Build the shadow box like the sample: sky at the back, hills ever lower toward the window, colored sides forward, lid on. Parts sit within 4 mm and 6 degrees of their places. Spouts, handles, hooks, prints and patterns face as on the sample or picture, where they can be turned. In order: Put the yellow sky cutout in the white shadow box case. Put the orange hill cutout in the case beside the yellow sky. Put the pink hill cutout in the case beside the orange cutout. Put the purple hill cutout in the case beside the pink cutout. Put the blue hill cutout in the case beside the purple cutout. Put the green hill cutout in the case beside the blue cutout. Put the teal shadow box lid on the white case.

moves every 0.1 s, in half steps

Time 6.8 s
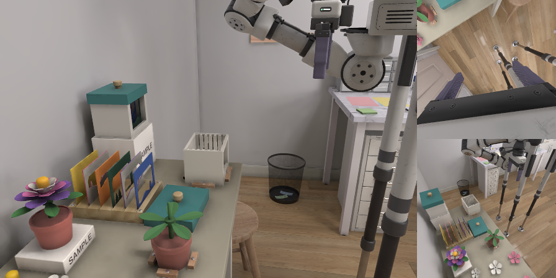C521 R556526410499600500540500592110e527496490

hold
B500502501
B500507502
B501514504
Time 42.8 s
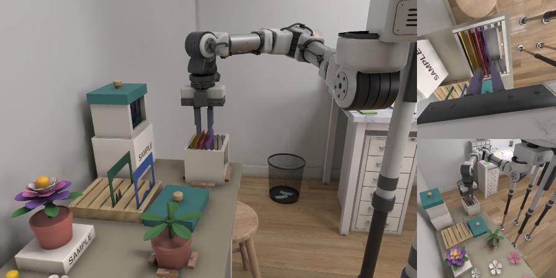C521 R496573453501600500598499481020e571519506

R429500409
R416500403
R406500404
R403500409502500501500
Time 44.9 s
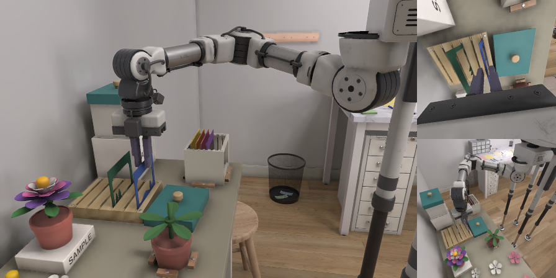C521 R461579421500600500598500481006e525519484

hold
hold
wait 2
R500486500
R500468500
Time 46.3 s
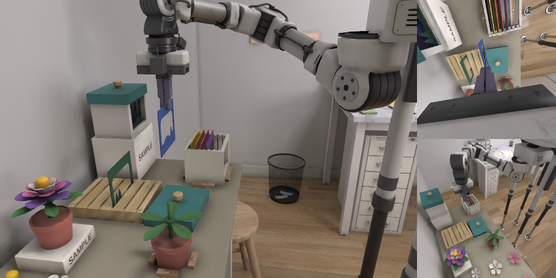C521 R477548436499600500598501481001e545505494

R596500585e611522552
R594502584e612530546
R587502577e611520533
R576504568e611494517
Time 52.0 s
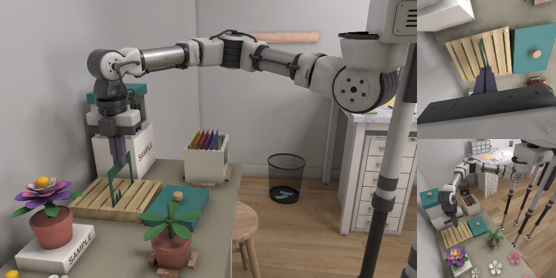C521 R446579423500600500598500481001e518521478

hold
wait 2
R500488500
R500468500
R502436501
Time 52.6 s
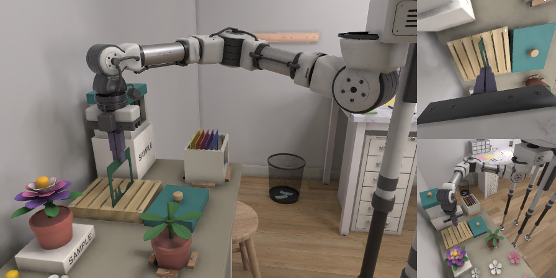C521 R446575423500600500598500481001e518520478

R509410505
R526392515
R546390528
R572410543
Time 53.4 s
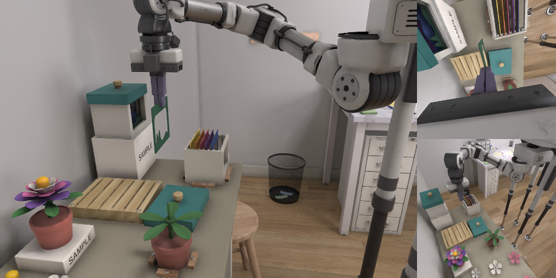C521 R474547439500600500598500481001e542505492

R611502564
R611502564e614524552
R609502563e616528544
R601504558e614518531
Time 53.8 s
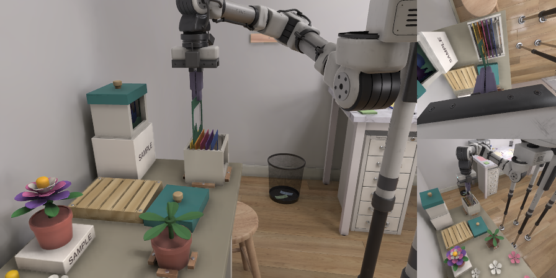C521 R496548452500600500598500481001e565509502

R588504552e616490513
R565508539e590488505
R541510525e559496503
R519508511
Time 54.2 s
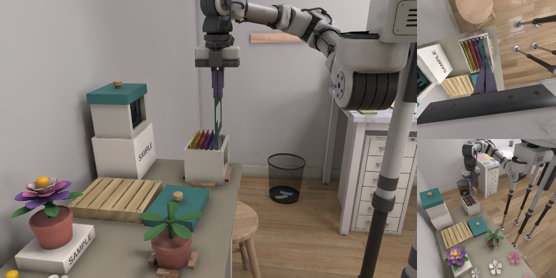C521 R508549459500600500598500481001e583508504

hold
hold
hold
R500512500
R499524502
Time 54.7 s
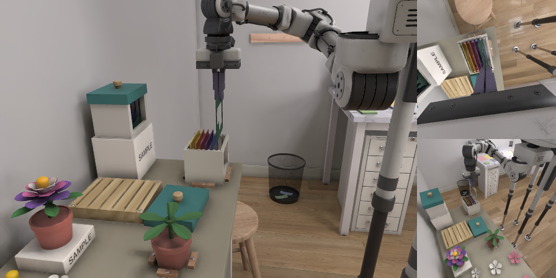C521 R508551460501600500598499481001e584509504

R499532502
R500534500
R502534501
R502538501
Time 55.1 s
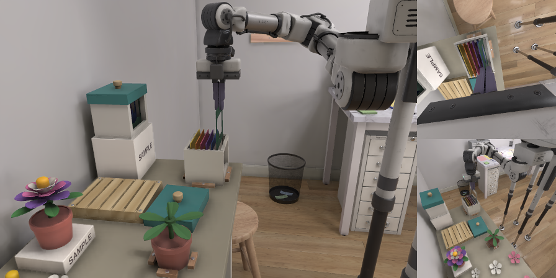C521 R508557460500600500598499481001e584512505

R500556500
R500574500
R500582500
R503580499497500501500
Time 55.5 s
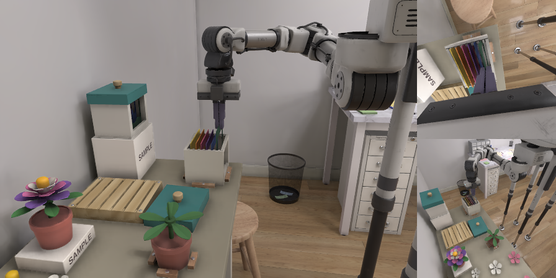C521 R508572460501600500598499481001e584518507

R502560501
R502538501500500500510
R500518500502500501507
R500510500
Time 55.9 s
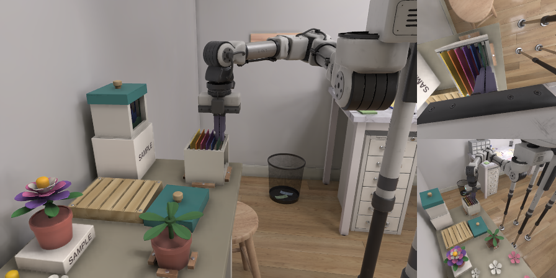C521 R508579460500600500598500481007e585523508

hold
hold
R500498500
hold
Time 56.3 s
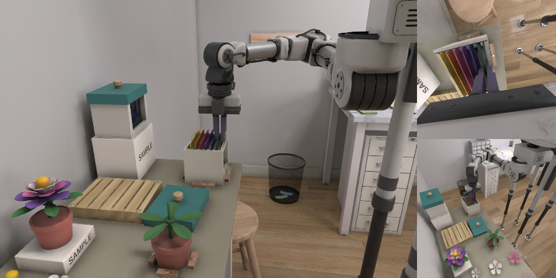C521 R508580460500600500598500481006e585523508

hold
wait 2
R500486500
R498472499500500500538
R493464489
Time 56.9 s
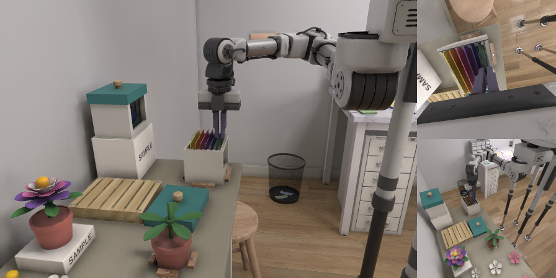C521 R508577460500600500598500481006e585522507

R485468475
R470480449501502498500
R454494426501504498500
R444508403498506499500
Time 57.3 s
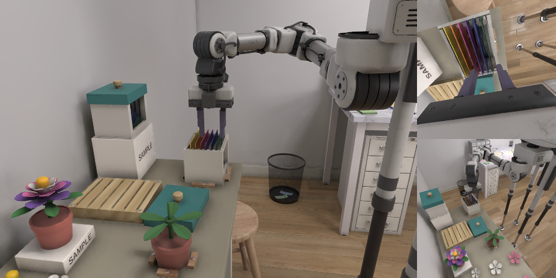C521 R502573450500600500598500480044e573517506

R437520395500506500500
R436538392500506500500
R435554394500506500500
R442564402500506500500
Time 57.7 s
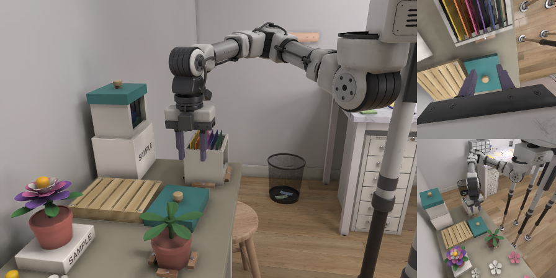C521 R488581426501600500597499475044e547517498

R447564413
R462550435499502502500
R475532460499502502500
R488516481
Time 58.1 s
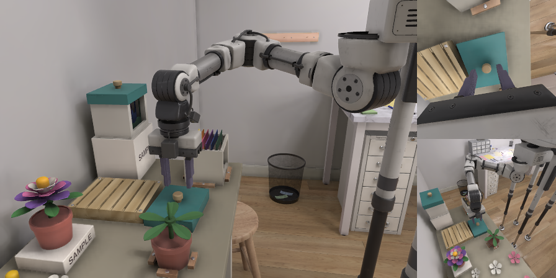C521 R481590414501600500596499473044e531521489

hold
hold
hold
R500506500
R499514497
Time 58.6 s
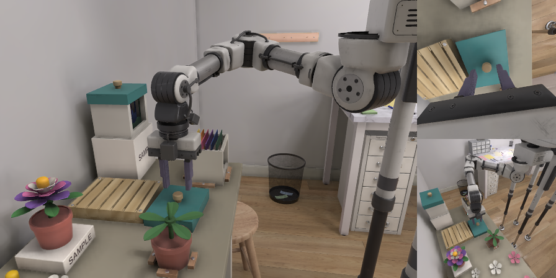C521 R480591414500600500596500473044e530522489

R498526496
R499534497499498502500
R498530499
R500520500500500500460
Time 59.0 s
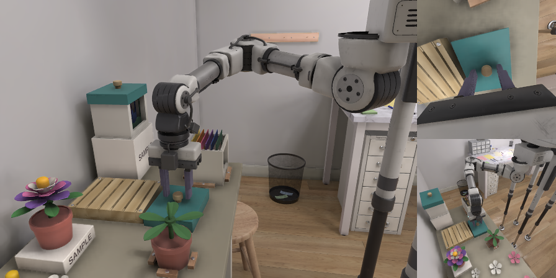C521 R480596413500600500597500474044e529525489

R500510500500500500460
R500506500502500501460
hold
R500500500500500500470
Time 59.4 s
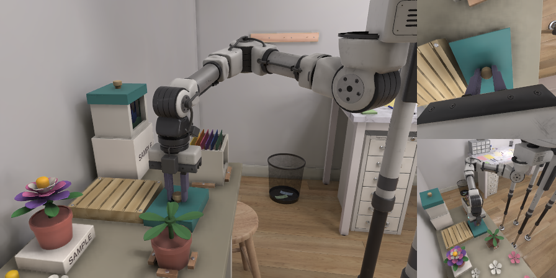C521 R480598413499600500596501474023e529525488

hold
hold
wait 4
R500484500
R500464500
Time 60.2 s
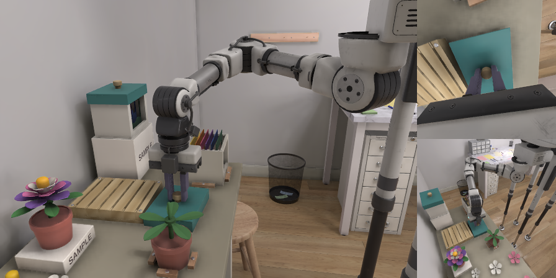C521 R480597413500600500596500474022e529525489

R501428505e513470505
R507402516e524458510
R514384539e544448519
R524382561500498500500e564450529
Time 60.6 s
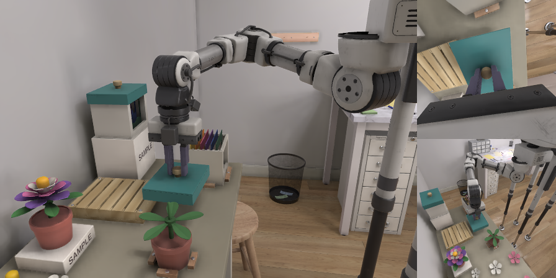C521 R481579417499600500597501474022e534517491

R532396587500496500500
R540420605501494498500
R546452618501494498500
R548478622501494498500
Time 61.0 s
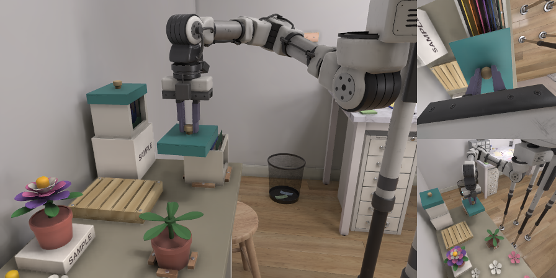C521 R489562437500600500597500477022e554512500

R546502618500494500500
R541516606
R530526578501496498500
R520526549
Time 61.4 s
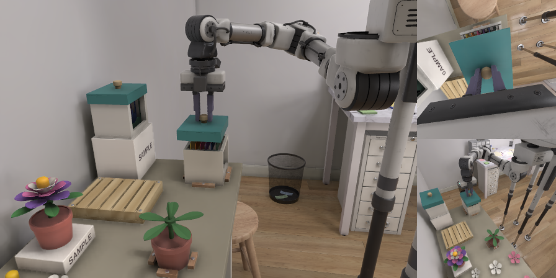C521 R498564458500600500598500480022e574517506

R509516524
hold
R500500500
hold
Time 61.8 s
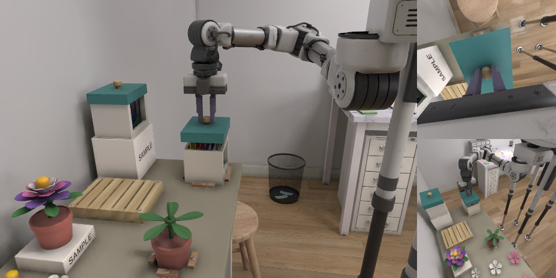C521 R499566461500600500598500481022e576519506

hold
R500500500
R500502500
R500510500
R501518503500498500500
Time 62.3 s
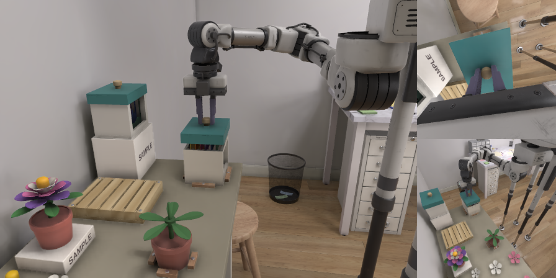C521 R499568461500600500598500481022e576519506

R501526503
R500528500
R500526500
R500520500
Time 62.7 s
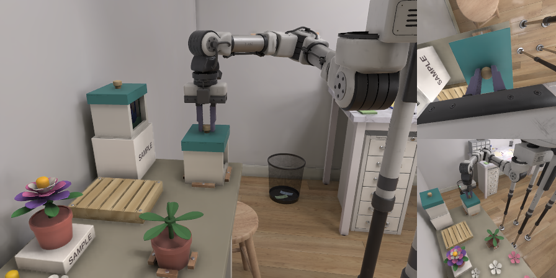C521 R499573461501600500598499482022e576522507

R500516500
R500514500
hold
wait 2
R500506500
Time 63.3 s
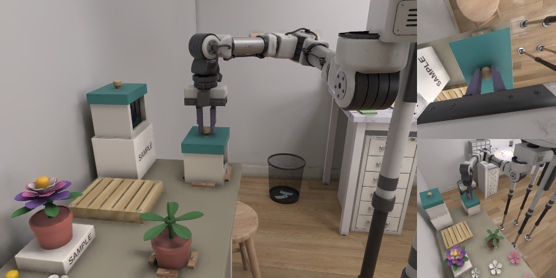C521 R499574461500600500598500482022e576523507

R500504500500500500524
R500502500
hold
hold
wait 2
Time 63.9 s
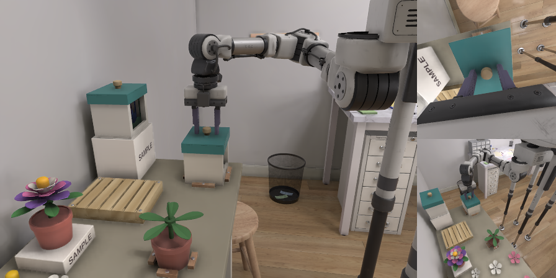C521 R499575461500600500598500482046e576523507

hold
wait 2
R500490500
R500478500
R503460499
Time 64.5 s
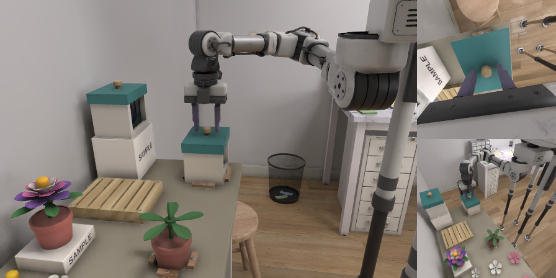C521 R499572461500600500598500482046e576522507

R505446499
R513434498
R521432496
R529442494
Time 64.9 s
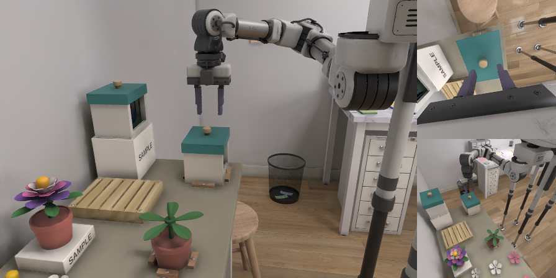C521 R502559460500600500598500482046e578516506

R532456493
R528472496
R521484496
R511494497
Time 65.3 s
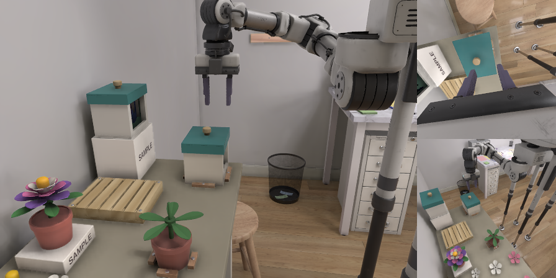C521 R507553460500600500598500482046e583513506

hold
hold
hold
hold
